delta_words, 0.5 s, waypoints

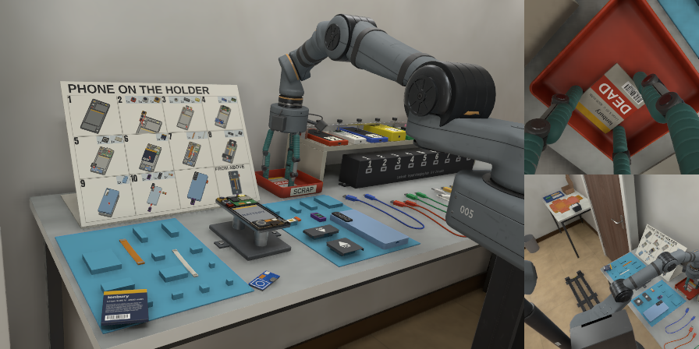R 89 373 1169, 0 100 1, 56 1 -83, 70. Base. Camera 390, 3 30 95, 100 -10 0

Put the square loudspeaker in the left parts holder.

R up 1 tipaway 0 open 15 B500500500
